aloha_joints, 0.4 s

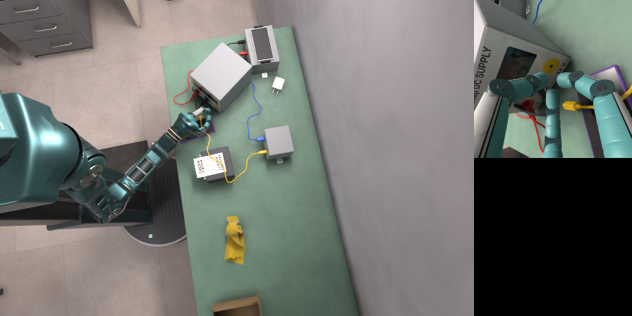R joints -43 -24 102 22 19 157, 374 230 78, 68 47 -56, -44 -35 -83, 13, tips 0 -15 153, 13 7 152, -13 7 152. Torso joints 727. Base. Camera 419 -197 1253, 4 19 -98, 98 -19 0
[-0.748, -0.416, 1.787, 0.382, 0.328, 2.732, 0.09, 0.000, -0.015, 0.153, 0.013, 0.007, 0.152, -0.013, 0.007, 0.152, 0.727, 0.000, 0.000, 0.000]

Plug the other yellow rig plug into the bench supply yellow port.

[-0.708, -0.402, 1.901, 0.269, 0.058, 2.706, 0.24, 0.000, -0.026, 0.153, 0.023, 0.013, 0.153, -0.022, 0.013, 0.152, 0.727, 0.000, 0.000, 0.000]
